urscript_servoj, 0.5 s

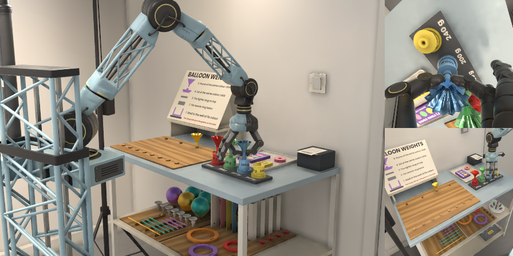R joints 53 33 24 104 -17 47 -150, 595 -374 86, 1 0 -100, -63 78 0, 7, tips 0 -19 157, 30 95 176, 0 11 159, -30 95 176. Torso joints 451. Camera -1037 -1296 584, 79 57 -20, 58 -81 -1
servoj([0.9323, 0.5793, 0.4214, 1.8079, -0.3038, 0.8163, -2.6142])
rq_move(242)
set_thumb([0.000, -0.019, 0.157])
set_index([0.030, 0.095, 0.176])
set_middle([0.000, 0.011, 0.159])
set_ring([-0.030, 0.095, 0.176])
set_torso([0.451])

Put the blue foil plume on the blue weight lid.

servoj([0.9238, 0.5892, 0.4152, 1.8090, -0.3174, 0.8106, -2.6101])
rq_move(255)
set_thumb([0.000, -0.009, 0.152])
set_middle([0.000, -0.006, 0.149])
